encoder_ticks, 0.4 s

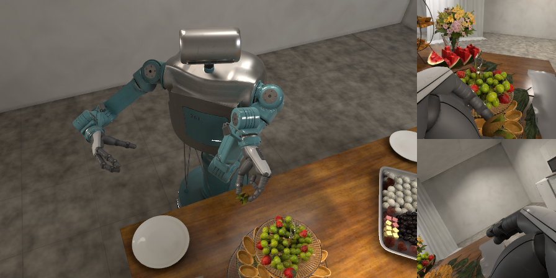R joints 48 42 -15 114 -85 46 -136, 537 -119 300, -10 97 -22, 96 15 22, 96, tips 15 -12 123, 21 106 124, 4 106 125. L joints 65 -17 4 133 -51 -116 43, 539 284 309, 69 -16 -71, -25 -97 -3, 13, tips 14 -27 124, 15 -65 125, 7 -44 64. Torso joints 187. Camera 1093 399 1077, -66 -27 -70, -38 92 0
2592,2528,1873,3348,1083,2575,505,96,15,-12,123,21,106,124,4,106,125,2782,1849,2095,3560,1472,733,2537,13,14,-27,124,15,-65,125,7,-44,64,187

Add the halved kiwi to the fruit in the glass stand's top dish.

2593,2527,1872,3347,1082,2575,505,96,15,-12,123,21,106,124,4,106,125,2869,1907,2203,3540,1445,749,2512,0,16,-33,123,16,-59,124,7,-45,64,187
